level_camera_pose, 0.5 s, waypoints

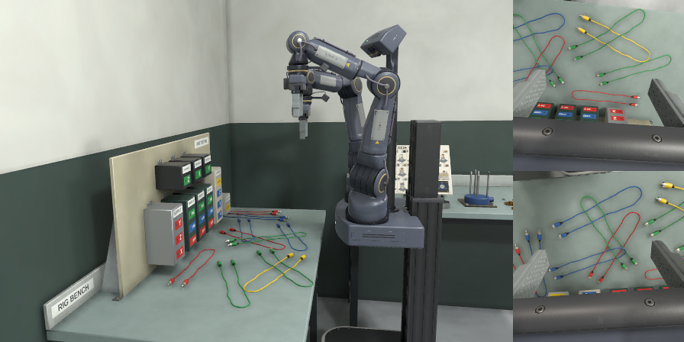R 185 144 1710, 0 100 0, -19 0 -98, 110. L 136 47 1432, 0 100 0, -19 0 -98, 110. Base. Camera 574, 0 16 99, 100 2 0
R546536678500600500481500402110 L534512608500600500481500402110 B500500500

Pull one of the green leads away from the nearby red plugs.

R546536677500600500481500402110 L534512607500600500481500402110 B512628499
